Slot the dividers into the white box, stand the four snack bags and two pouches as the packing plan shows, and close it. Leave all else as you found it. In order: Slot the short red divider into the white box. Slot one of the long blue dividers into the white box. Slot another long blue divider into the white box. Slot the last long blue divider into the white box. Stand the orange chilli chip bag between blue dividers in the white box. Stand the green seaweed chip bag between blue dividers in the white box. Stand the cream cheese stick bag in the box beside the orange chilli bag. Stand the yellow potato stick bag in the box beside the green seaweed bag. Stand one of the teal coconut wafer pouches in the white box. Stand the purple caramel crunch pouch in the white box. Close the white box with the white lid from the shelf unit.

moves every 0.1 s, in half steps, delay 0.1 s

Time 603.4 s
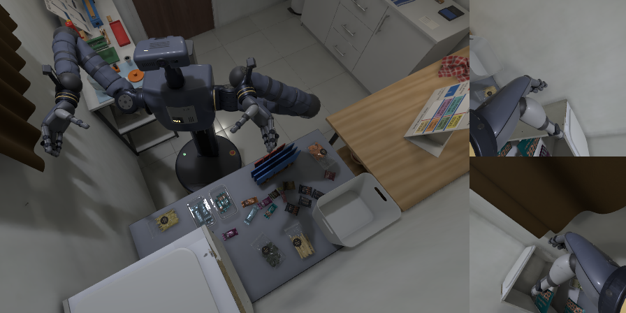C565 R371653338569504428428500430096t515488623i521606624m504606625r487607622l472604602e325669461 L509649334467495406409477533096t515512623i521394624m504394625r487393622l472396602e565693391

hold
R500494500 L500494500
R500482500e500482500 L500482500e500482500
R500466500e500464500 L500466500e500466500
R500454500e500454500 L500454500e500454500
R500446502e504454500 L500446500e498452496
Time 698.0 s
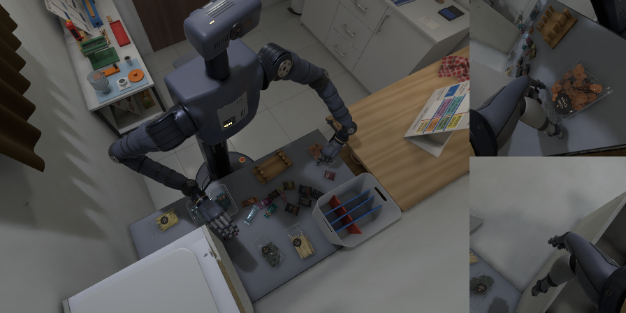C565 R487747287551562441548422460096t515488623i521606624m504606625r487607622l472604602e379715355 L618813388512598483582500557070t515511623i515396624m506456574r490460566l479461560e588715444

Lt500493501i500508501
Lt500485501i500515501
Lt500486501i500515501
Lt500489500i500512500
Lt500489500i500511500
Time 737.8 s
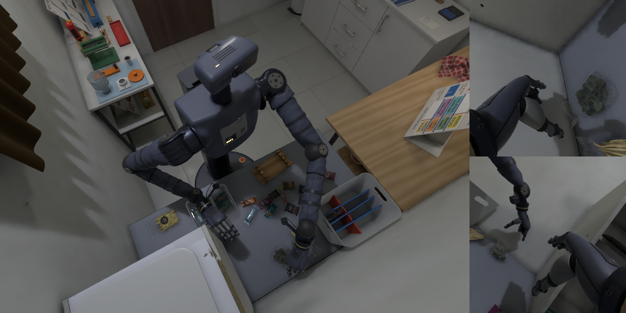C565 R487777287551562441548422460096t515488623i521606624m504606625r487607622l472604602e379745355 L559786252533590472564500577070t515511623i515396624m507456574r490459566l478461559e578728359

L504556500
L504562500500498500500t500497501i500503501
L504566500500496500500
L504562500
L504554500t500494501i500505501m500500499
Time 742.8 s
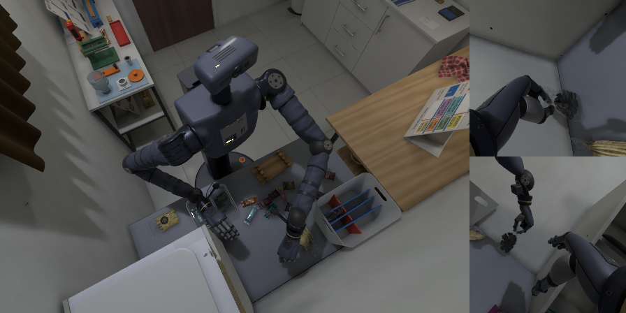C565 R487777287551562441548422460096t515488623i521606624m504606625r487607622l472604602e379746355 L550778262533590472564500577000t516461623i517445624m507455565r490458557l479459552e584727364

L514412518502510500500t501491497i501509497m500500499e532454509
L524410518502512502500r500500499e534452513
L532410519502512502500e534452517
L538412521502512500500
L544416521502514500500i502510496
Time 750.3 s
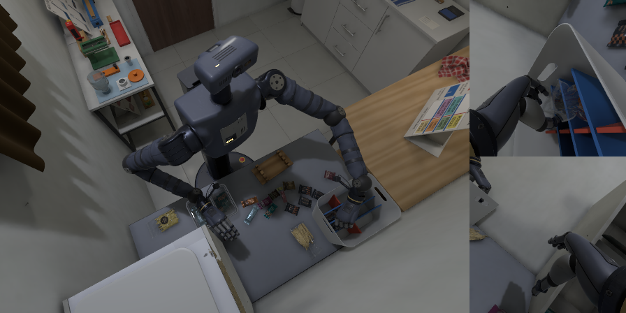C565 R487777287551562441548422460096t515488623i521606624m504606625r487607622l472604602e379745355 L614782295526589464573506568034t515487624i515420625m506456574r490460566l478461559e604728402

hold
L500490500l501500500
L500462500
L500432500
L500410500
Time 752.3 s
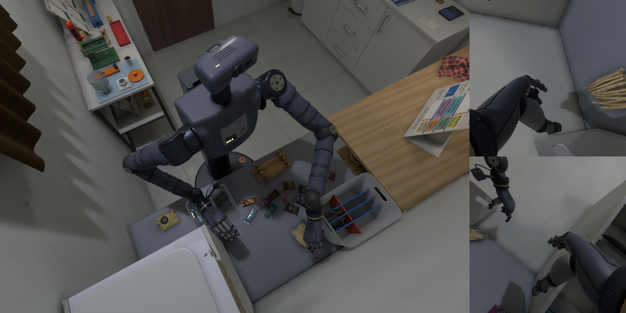C565 R487777287551562441548422460096t515488623i521606624m504606625r487607622l472604602e379745355 L581783273557573462556500583056t515501625i515405625m506456574r490460566l479461559e591740386

L496514496
hold
hold
L500508512492496504500
L502518522482488508500
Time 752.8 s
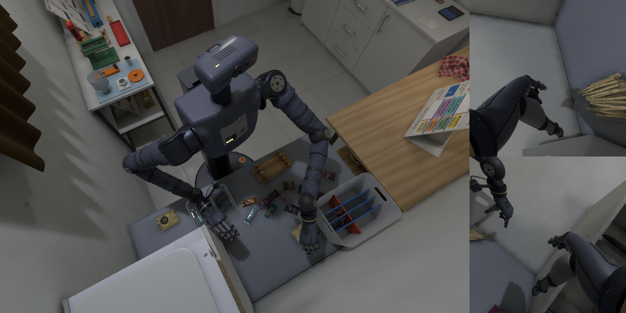C565 R487777287551562441548422460096t515488623i521606624m504606625r487607622l472604602e379745355 L580787273558572462553502584066t515509624i515399625m506456574r490460566l479461559e589743387

L503526530476482510500
L501528532472480513500
L501532532472480513500
L503534530472480513500
L502536524478484510500
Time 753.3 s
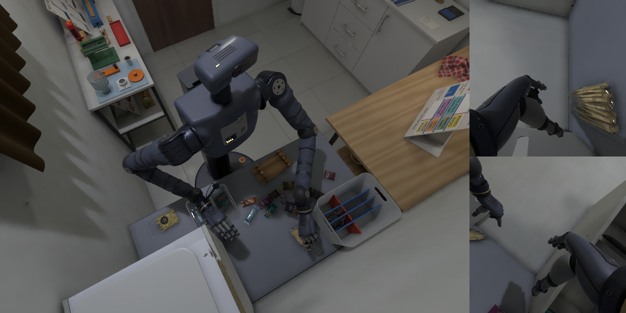C565 R487777287551562441548422460096t515488623i521606624m504606625r487607622l472604602e379745355 L580793280557569455538526589066t515509624i515399625m506456574r490460566l479461559e581756399

L504540518484488506500
L504544508
L502548502
L496540494e474512493
L484530490e474510487
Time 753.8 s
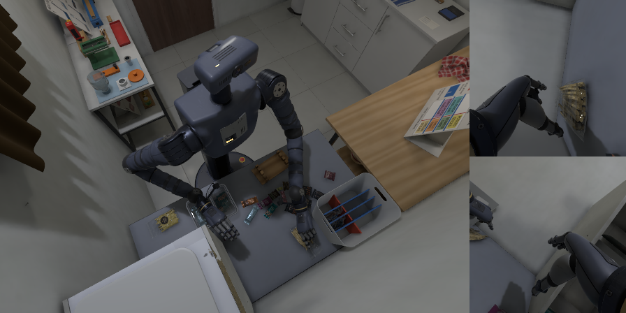C565 R487777287551562441548422460096t515488623i521606624m504606625r487607622l472604602e379745355 L581805283557567453531536588066t515509624i515399625m506456574r490460566l479461559e567766405

L470516487e470510485
L458504483e468510483
L454500481e470510481
L454500479
L456498481
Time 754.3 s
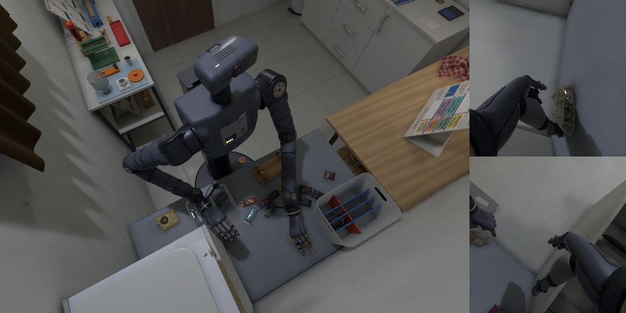C565 R487777287551562441548422460096t515488623i521606624m504606625r487607622l472604602e379745355 L572808278557567453531536588066t515509624i515399625m506456574r490460566l479461559e559768401

L460494483
L474476491
L492456496
L506444498502502500500
L510448498506506502500
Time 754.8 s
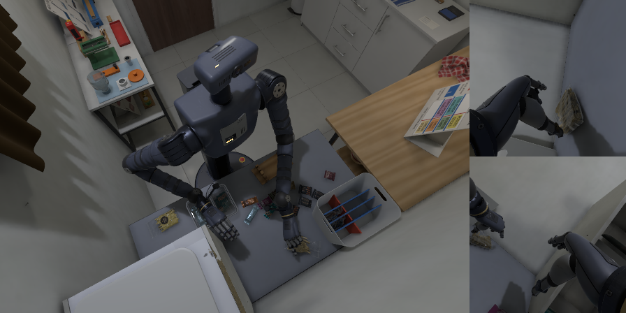C565 R487777287551562441548422460096t515488623i521606624m504606625r487607622l472604602e379746355 L565800275557567453531535588066t515509624i515399625m506456574r490460566l479461559e558768398

L510458494514514502500
L510470488520520502500
L510476484524524502500
L510480484526526501500
L512482484528528501500
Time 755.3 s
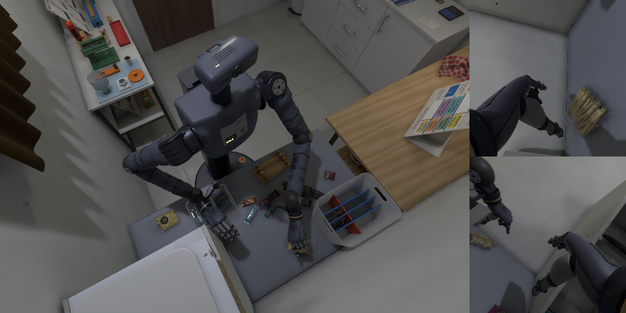C565 R487777287551562441548422460096t515488623i521606624m504606625r487607622l472604602e379746355 L567792272548576456547520586066t515509624i515399625m506456574r490460566l479461559e579754390

L512482482528528503500
L512482482528526503500
L510482482526526503500
L506486486520520504500
L504490492512512502500
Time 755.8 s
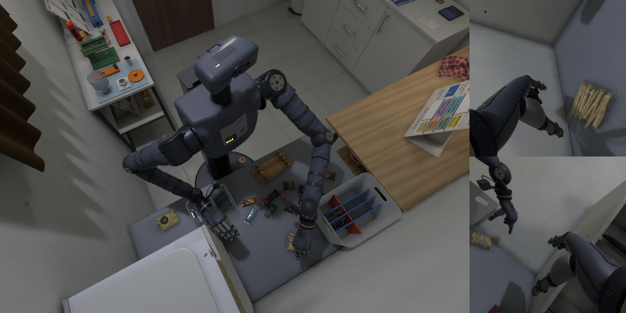C565 R487777287551562441548422460096t515488623i521606624m504606625r487607622l472604602e379746355 L569788268539585464565502576066t515509624i515399625m506456574r490460566l479461559e589737379

hold
L500498500
hold
hold
L508512502500490502500
L516526504502478504500t500501500i500497499
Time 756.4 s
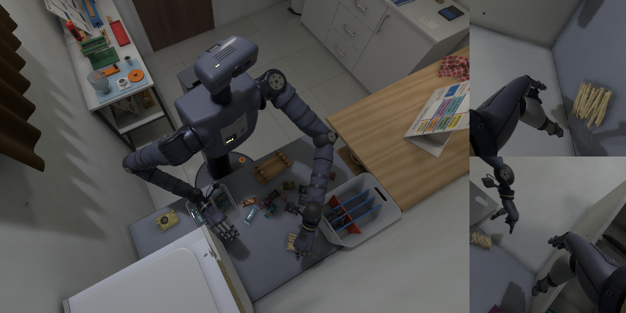C565 R487777287551562441548422460096t515488623i521606624m504606625r487607622l472604602e379746355 L570787268537586467567500575066t515509624i515399625m506456574r490460566l479461559e590733376

L522536508502470504500
L526540507502466504500t500501500
L528542507502466504500
L528542507502466504500t500501500
L522546506502470504500e478520496
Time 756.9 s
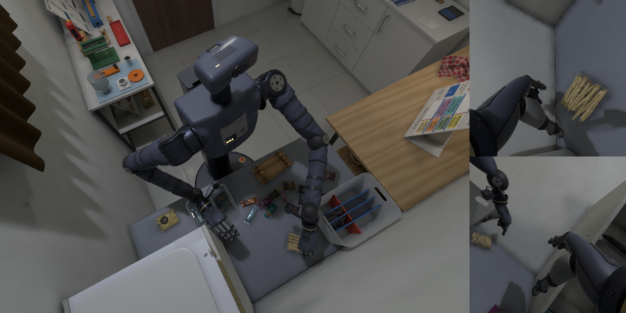C565 R487777287551562441548422460096t515488623i521606624m504606625r487607622l472604602e379746355 L577799270541589482540501592067t515510624i515398625m506456574r490460566l479461559e585741377

L516550504502478504500
L510548502502488500500
L504544502500496500500
L502536502
L500528500
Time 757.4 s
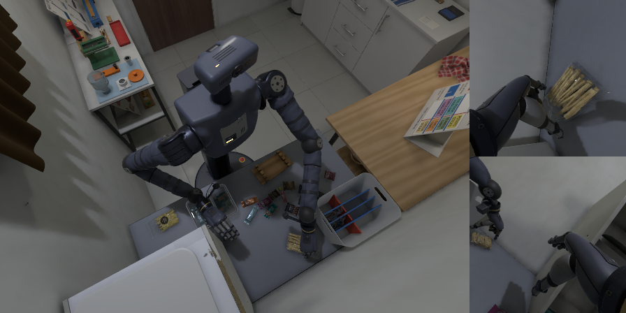C565 R487777287551562441548422460096t515488623i521606624m504606625r487607622l472604602e379745355 L580811271541590487530500596068t515511623i515398625m506456574r490460566l479461559e579745376

L498518500
L500510500
L500504500
hold
Lt500494501i500504500
Lt500487501i500511500
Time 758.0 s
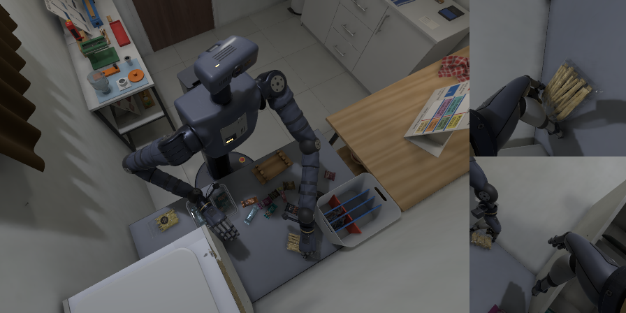C565 R487777287551562441548422460096t515488623i521606624m504606625r487607622l472604602e379745355 L580814271542590487530500595068t515510624i515399625m506456574r490460566l479461559e578746375

Lt500487501
Li500506499
Lt500494499i500509499
Lt501491499i500512500
Lt501490500i500512500
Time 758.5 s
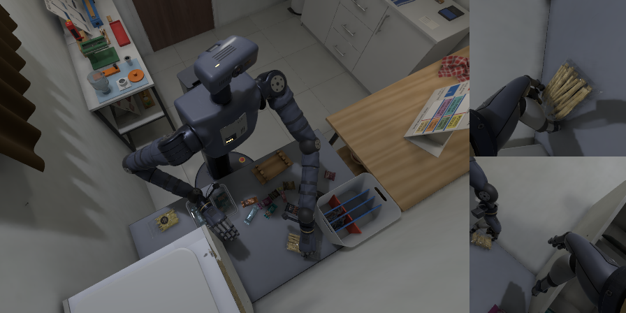C565 R487777287551562441548422460096t515488623i521606624m504606625r487607622l472604602e379745355 L580814271542590487530500595048t514497625i515411625m506456574r490460566l479461559e578746375

Lt500489500i500505500
Lt500496500i500504500
Lt500497500
Lt501497500
Lt501496500
